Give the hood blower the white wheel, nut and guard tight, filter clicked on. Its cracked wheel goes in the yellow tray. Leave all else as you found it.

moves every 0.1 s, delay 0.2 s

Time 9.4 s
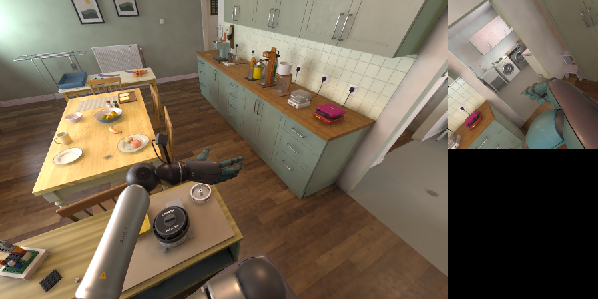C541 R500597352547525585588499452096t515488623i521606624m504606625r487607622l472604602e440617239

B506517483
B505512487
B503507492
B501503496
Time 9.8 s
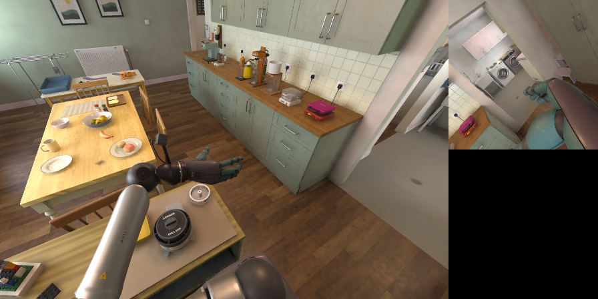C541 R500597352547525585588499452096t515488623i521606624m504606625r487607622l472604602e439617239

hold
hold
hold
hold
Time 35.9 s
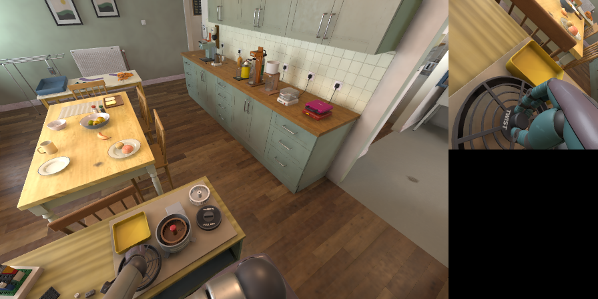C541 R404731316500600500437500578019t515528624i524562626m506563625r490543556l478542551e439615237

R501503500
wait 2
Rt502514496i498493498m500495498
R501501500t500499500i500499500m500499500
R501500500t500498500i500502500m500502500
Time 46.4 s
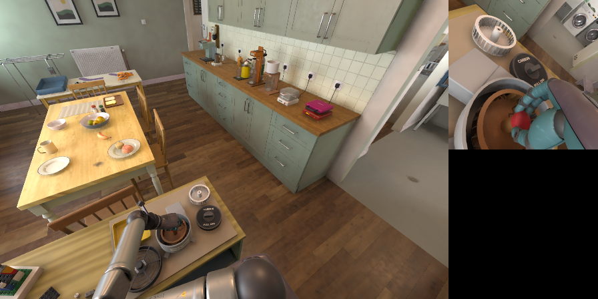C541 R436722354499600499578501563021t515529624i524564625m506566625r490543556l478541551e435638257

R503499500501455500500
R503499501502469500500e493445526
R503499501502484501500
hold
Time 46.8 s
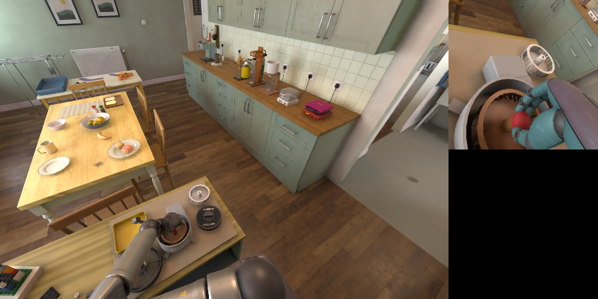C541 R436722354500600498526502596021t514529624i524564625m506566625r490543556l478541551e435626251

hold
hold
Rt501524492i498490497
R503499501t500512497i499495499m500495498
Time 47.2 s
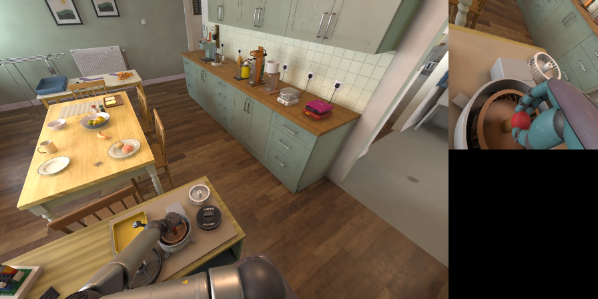C541 R436722354500600499517501598021t514529624i523564625m506566625r490543556l478541551e434615257

R504499500t500499500i500501500m500501500
R504499500500501500500t500498500i500502500m500502500
R503499500500504500500t500496500i500504500m500504500
R502500501500514500500t499491500i500509500m500509500r500498502l500499502
R500500501500527501500t500490500i500509500m500506500r500499504l500499503
R500499500501541500500t500494500i500506500r500497505l501497504
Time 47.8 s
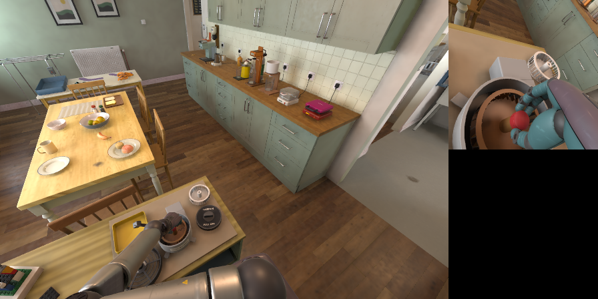C541 R436722353501600499519501598027t515526624i524567625m506569625r490543556l478541551e434616256

R501498500501551500500t501499500i500501500r500499506l501499505
R502499500501559500500r500500504
R502499501500563500500r500500504l500501503
R502499501500565500500l500500502
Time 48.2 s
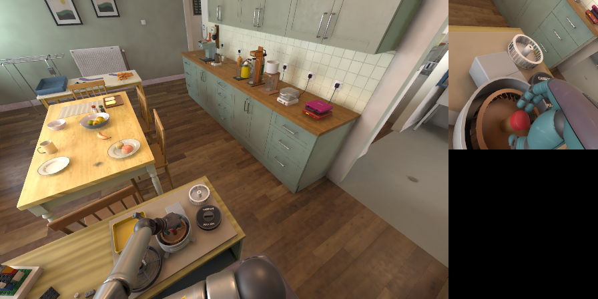C541 R436722354500600499558501582042t514518624i524575626m506575625r490540561l478539555e436633250

R502499501500566500500r500500502
R501499500499566500500l501500501
R501498500499566500500r500500501
R501498500499566501500
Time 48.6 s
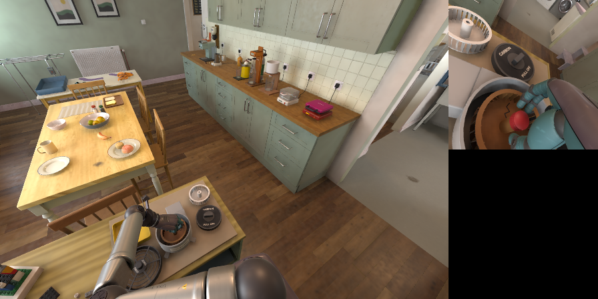C541 R436722354500600501599500517041t515519624i524574626m506575625r490540565l478539559e434638267

R501499500499566501500e510492561
R500499500499566502500
R500499500499566502500
R500499500500566502500
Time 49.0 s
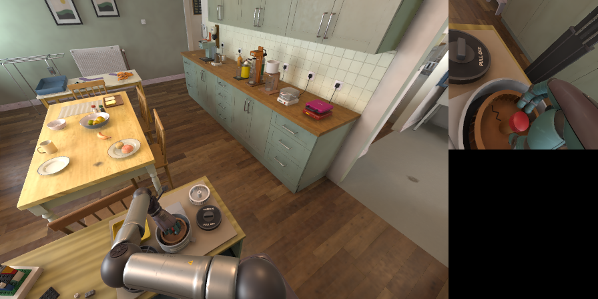C541 R437722353501600501580500440041t515519624i524574625m506575625r490540566l479539559e435635290

R500499500500567502500
R500498500500567502500
R500498500500566501500
R501499500500566501500e501476505
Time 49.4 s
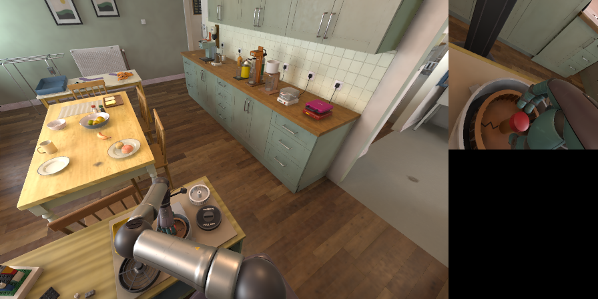C541 R437722353501600501512501401041t515519624i524574625m506575625r490540566l479539559e439630303

R501499500500565501500
R501499500500565501500
R501499500500565501500e497472489
R501499499500565500500
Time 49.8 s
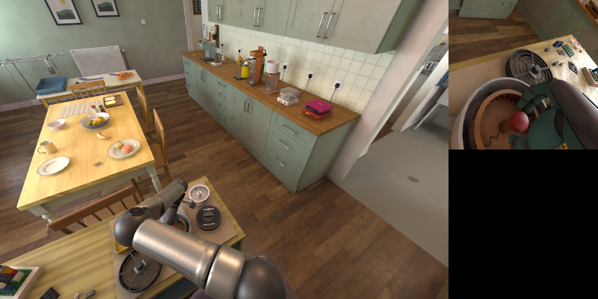C541 R436722353500600500435501424041t515519624i524574626m506575625r490540566l479539559e439621305

R502499499500565500500e494473475
R502499499500565500500
R502499500500565500500e494475465
R502499500501565500500
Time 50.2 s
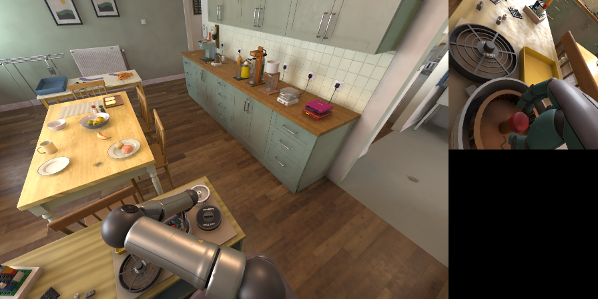C541 R436722353500600500400500495041t515519624i524574626m506575625r490540566l479539559e438611300

R501499499501565500500e495480456
R501499499501565500500
R500499499500565499500
R501499500500565499500
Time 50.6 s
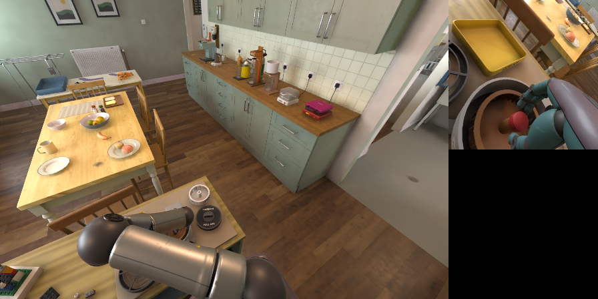C541 R436722354500600500427500569041t515519624i524574625m506575625r490540566l479539559e436602288

R500499499500565500500
R499500498501565500500e495516470
R498500498500565499500e495521483
R498499500500565499500
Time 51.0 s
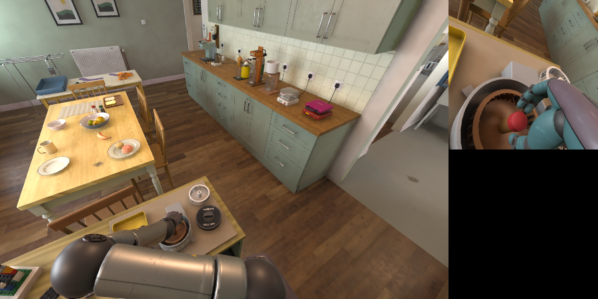C541 R437722354500600499500501600041t515519624i524574625m506575625r490540566l479539559e435599275

R499499500500564499500
R498499500500564499500
R499498501500564499500
R499499501500565500500
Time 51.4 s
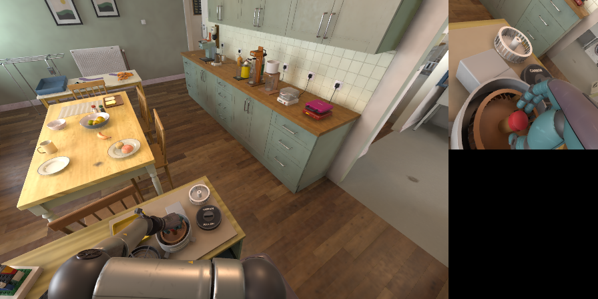C541 R437722353499600500573501569041t515519624i524574625m506575625r490540566l479539559e434606273

R500499502500565500500
R500499502500558500500
R500498503499548500500
R500498502499532500500
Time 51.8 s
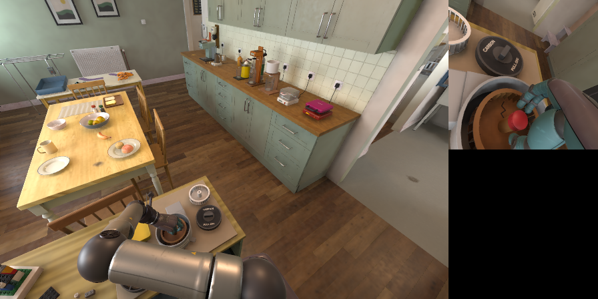C541 R437722353500600501600500495041t515519624i524574626m506575625r490540566l479539559e434614288

hold
R501499500500505501500
hold
R501499501
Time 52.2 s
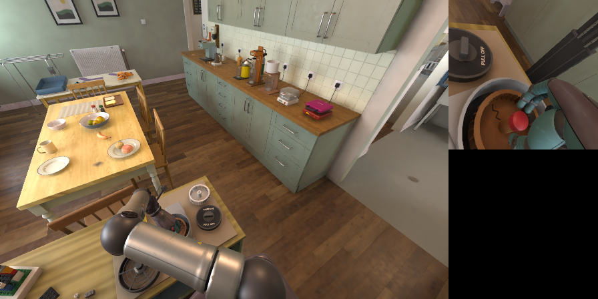C541 R436722353500600500587500451041t515519624i524574626m506575625r490540566l479539559e437616299

R501499501500500500500
hold
Rt500505500i500495500m501495500
R501500500500499500500
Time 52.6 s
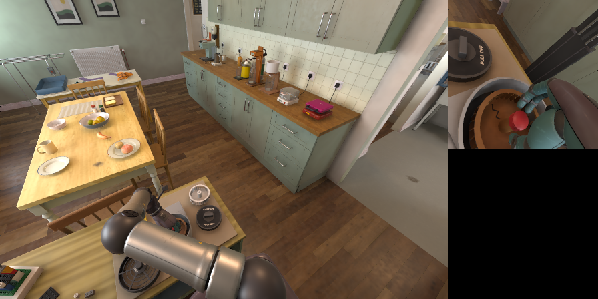C541 R436722353500600500587500450041t515519624i524574626m506575625r490540566l479539559e437616300

Rt500505500i500494500m500495500
Rt500504500i500494500m500495500
R501499499500499500500t500504500i500494500m500495500
Rt500504500i500494500m500495500
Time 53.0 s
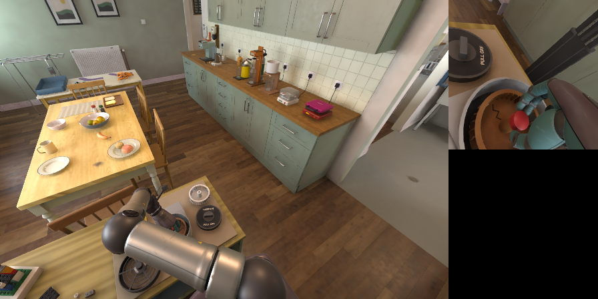C541 R436722353500600500587500450031t515524624i524569626m507570625r490540566l479539559e437616300

R501499499500498500500t500505500i500499500m500495500
R501499500t500502499i499497499m500499499
R501499500500495501500t501511497i499493498m500495498r500500499l500500499
R501499500500484501500t501519494i498488497m499491496r500500497l500500497
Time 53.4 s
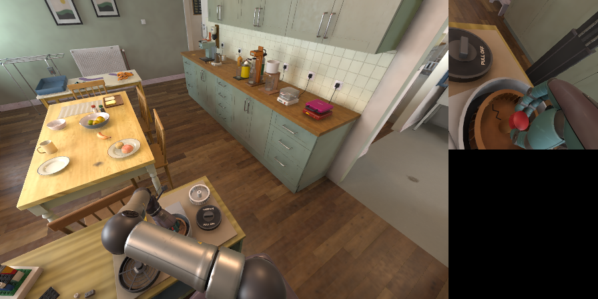C541 R436722353500600500587500451024t515526625i524565626m506565626r490540566l479539559e437616300

R501499500500469500500
R501499500501453500500t501518495r500500497
R501499499501442500500r500500497l501501498
R501499499500437500500t502521493i498488496m500490496l501501498
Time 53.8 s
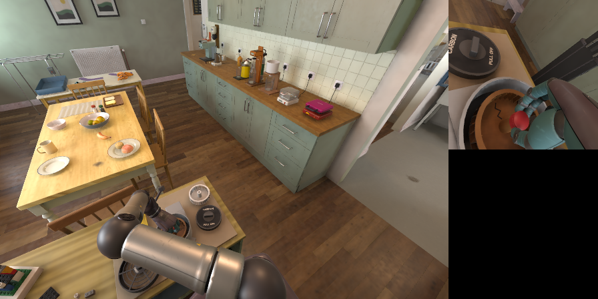C541 R436722353500600500595500468021t515528624i524564626m506564625r490540564l479539557e436615296

R501499500500435500500t502523492i498486495m500489495r500500497l501501498
R501499500500434500500t502525491m500488495r500500497l500500498
R501498499501434500500l500500498
R501498499501434500500m500489496r500501497l500500498
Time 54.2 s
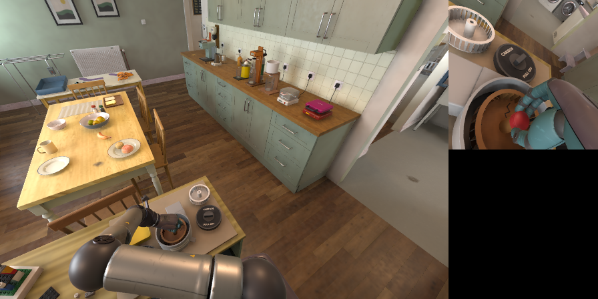C541 R436722354500600499592501539021t515528624i524564626m506564625r490540561l479540554e433610279

R501498500501434500500l500501498
R501498500501434500500
R501498500501435500500
R501498500500435501500t503525491r500501499
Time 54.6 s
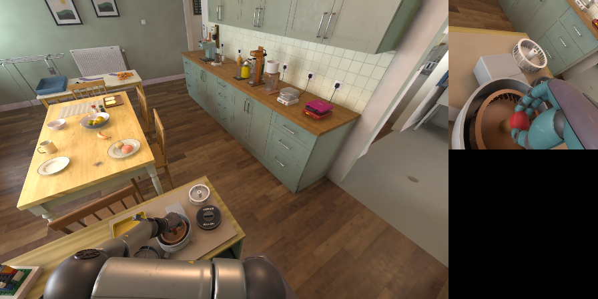C541 R436722354500600499534501594021t514528624i524564625m506564625r490541557l479541552e434602271

R501499500500435501500e504499544
R501498500499435501500e504507545
R501498500499435501500r499502499
R501499500499435501500e505519542
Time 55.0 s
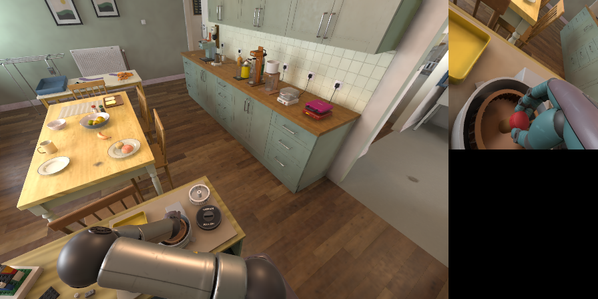C541 R436722354501600500455500589021t514528624i524563625m506564625r490542556l478541551e436598282

R501499500499435501500
R501498500499435501500
R501498500499434501500e506527530
R501498500499434501500
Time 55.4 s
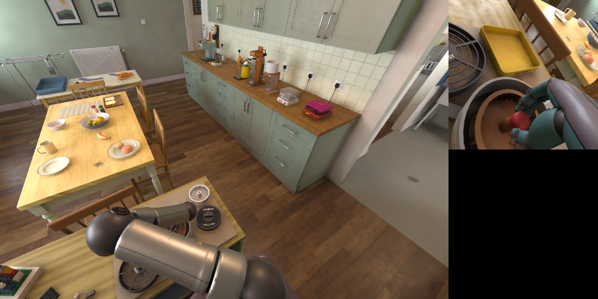C541 R436722353501600501404501529021t514528624i524563625m506564625r490543556l478541551e437604296

R501498500499435500500
R501499500499435500500e503529512
R501499500500435500500
R501499500500435500500
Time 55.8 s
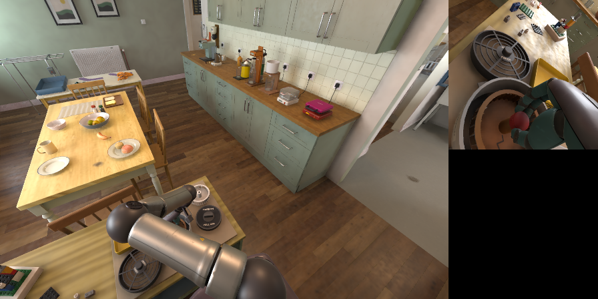C541 R436722353500600501413500451021t514528624i524563625m506564625r490543556l478541551e440614305

R501499500500435500500
R501499500500435500500
R501499500500435500500e494526482
R501499500500435500500
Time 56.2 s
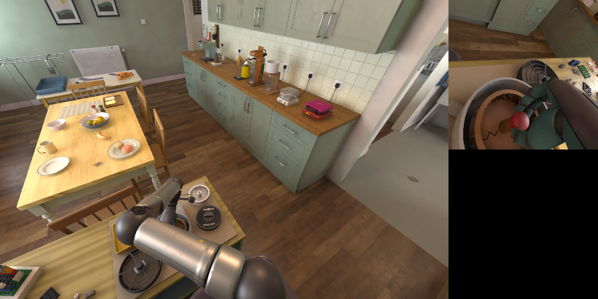C541 R436722353500600501476501403021t515528624i524563625m506563625r490543556l478541551e440623306

R501499499500435500500t503525492
R500498499500435500500t503524492i498488496m500490496
R500499499500435500500t503526491i498487496
R501499499500434500500
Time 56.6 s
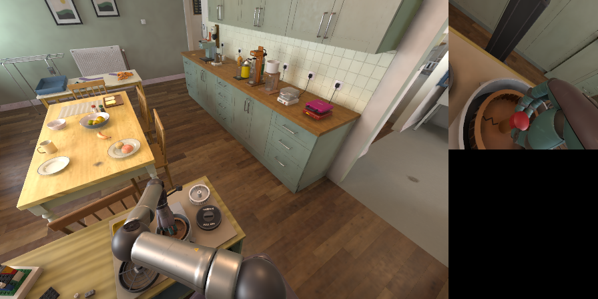C541 R437722353499600500553501415021t515528624i524563625m506563625r490543556l478541551e437631298

R501499500501434500500
R501499500501434500500
R501499500501435500500
R501499500501435500500e505499435
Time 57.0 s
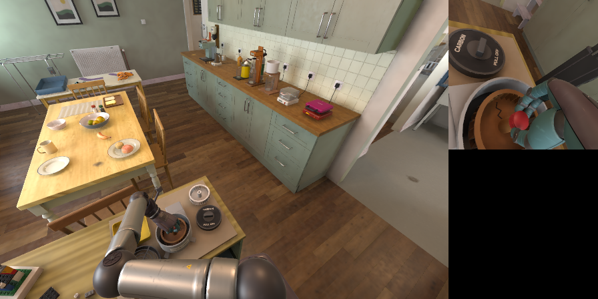C541 R437722353499600499598501480021t516528624i524564626m506564625r490543556l478541551e433634279

R501499500501435500500
R501499500501436501500
R501499499501438501500
R501499499501446501500
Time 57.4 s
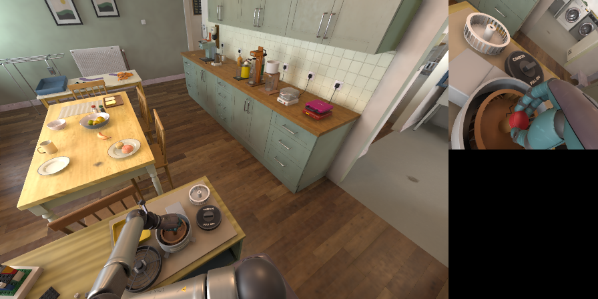C541 R436722354500600499582501557021t516528624i525564626m506564625r490543556l478541551e434634257

R501498499501457501500
R501496500501475501500
R501494500501489501500
hold
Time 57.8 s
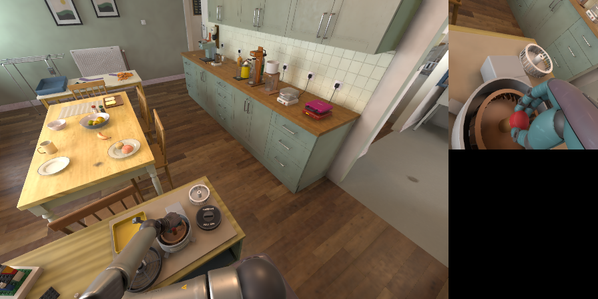C541 R436722354501600499527501596021t515529624i525564626m506564625r490543556l478541551e433617256

Rt502525491i497486495m500488495
hold
hold
R501498499
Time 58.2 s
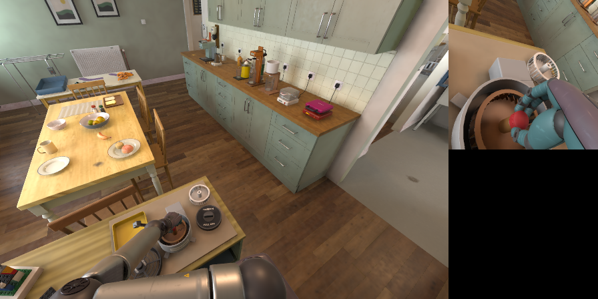C541 R436721353501600499517500599021t515529624i524564626m507565626r490543556l478541551e434610261

R501500499
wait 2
Rt502518494i498489496m499491496
R500499500500501501500t501506499i499496499m500497499
Rt500499500i500501500m500501500
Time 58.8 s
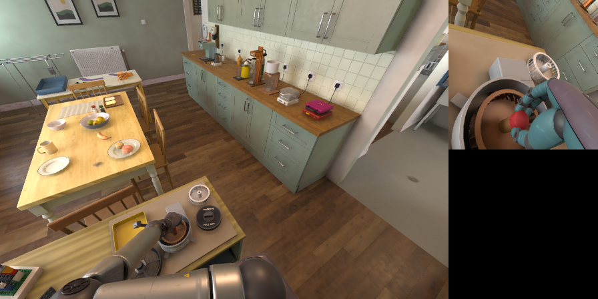C541 R436722353501600500517500599021t515529624i524564626m507565625r490543556l478541551e433610261

R500499499500504500500t500497500i500503500m501503500
R500500499500514500500t500496500i500505500m500505500
R501500499500526500500t501491500i500511500m500510500r500498504l500500503
R501499500500540500500t501493500i500508500m500509500l500499503
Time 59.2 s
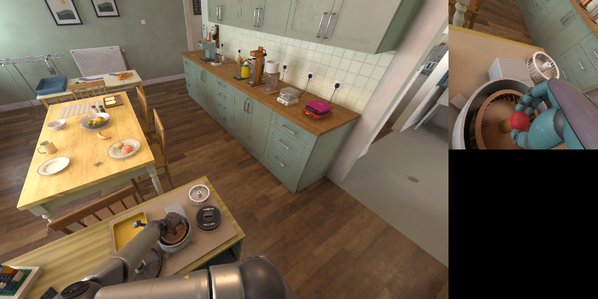C541 R436722353500600500520500598026t514526624i524567626m507567626r490543556l478541551e433611260

R502499500500550500500i500504500m500505500r500498507l501498506
R502499500500556500500t500499500m500500499r500500504
R503499500500559500500m500498500r500500502l500500503
R502499500500559500500r500500502l500500502
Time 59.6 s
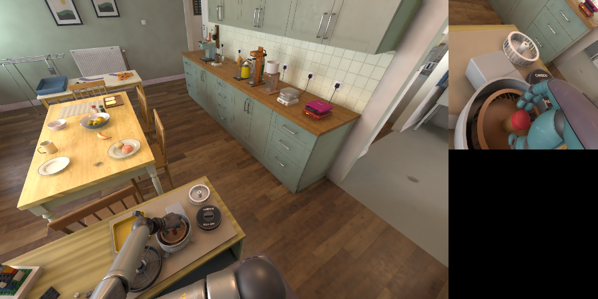C541 R436722354500600499564501577042t515519624i524575626m507576626r490541561l478540556e435630252

R502499500500559500500r500500502l500500502
R502499500500559500500
R502499500499559500500r500500502
R502499500499559501500
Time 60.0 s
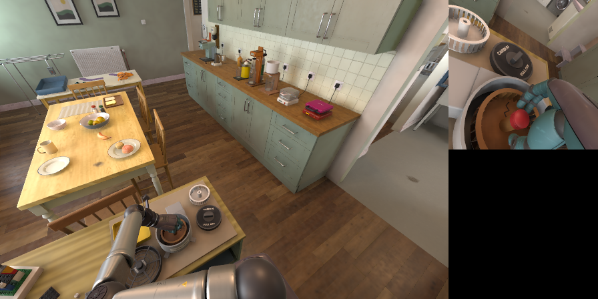C541 R436722353500600501599500515041t515519624i524574626m507574626r490541564l478539559e434636265

R502499500499559501500r500499501
R501498500499559501500
R501498500499558501500
R501499500499551501500
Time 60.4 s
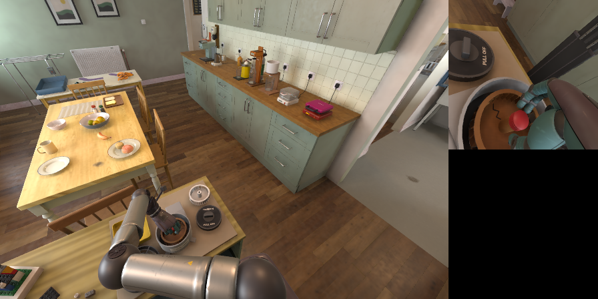C541 R436722353501600501584500446041t515519624i524574626m507574626r490540566l478540559e434634286

R500499501499541501500
R501499500500525501500
R501499500500512501500
hold
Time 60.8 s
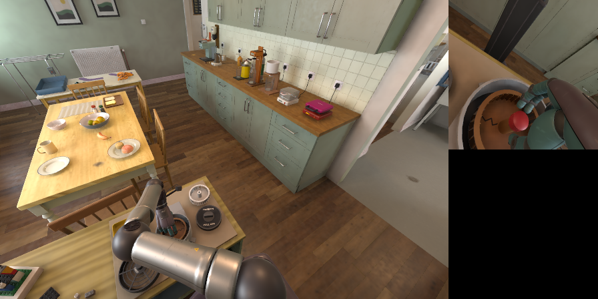C541 R436722353501600500539500408041t515519624i524574626m507574626r490540566l478540559e438631300

hold
hold
Rt500505500i500494500m500494500
R501499500500499501500
Rt500505500i500494500m500494500
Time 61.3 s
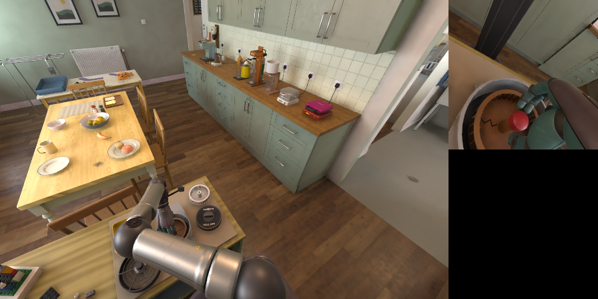C541 R436722353500600500534500406041t515519624i524574626m507574626r490540566l478540559e438630302

R501499499500498500500t500504500i500494500m500494500
Rt500504500i500494500m500494500
Rt500504500i500493500m500494500
R501499500500499500500t500502500i500499500m500494500
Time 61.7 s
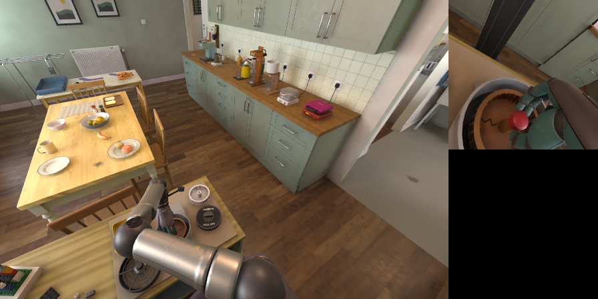C541 R436722353500600500535500406028t515524624i524567626m507567626r490540566l478540559e438630302

R501500501500497501500t500506498i499495498m499497498
R501500501500487501500t501516496i498491497m499493496r500500498l501500498e499506493
R501500500500475500500t502524492i498486495m499489494r500500497
R501499500501461500500t502524492i498485495m500488494l501500497
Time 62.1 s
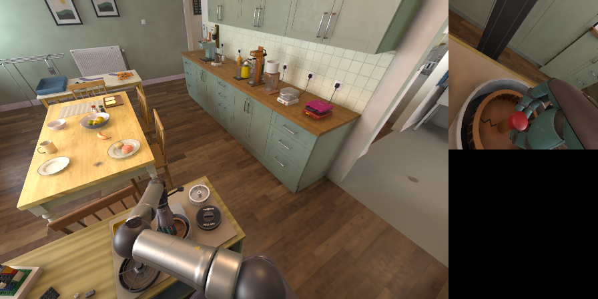C541 R436722353500600500537500407024t515526625i524565626m507563626r490540566l478540559e438630302

R501499500501450500500t502524492i497484495m500487495r500500497
R501499500500444500500r500500497l501500498
R501499500500442500500m499487495l500500498
R501499500500441500500i498484495r500500497l500500498
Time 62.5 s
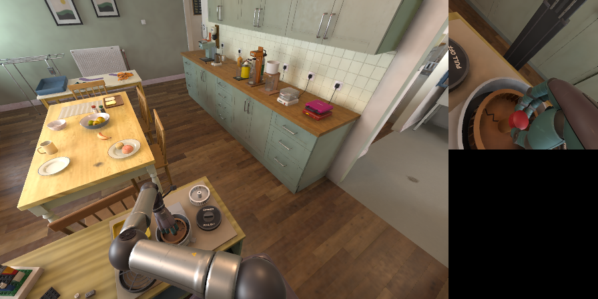C541 R436723353499600500571500429021t516528624i525564626m506563625r490540563l479540556e436634294

R500499500501441500500
R500499500501441500500r500501497l500501498e500506436
R500499500501441500500
R500499500501441500500
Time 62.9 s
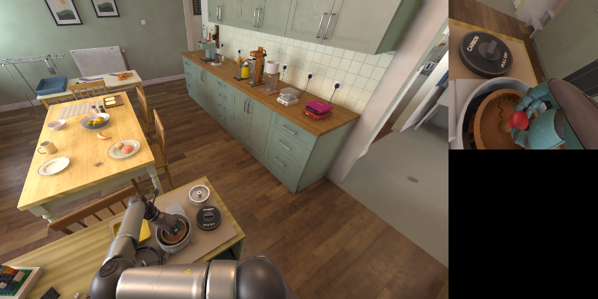C541 R436723353499600499600501493020t515528624i524564626m506563625r490540559l479540554e433636275

R499499500501441500500r500501499l500501498
R499499500500441500500
R499499500500442500500
R499499499501449501500r500501499
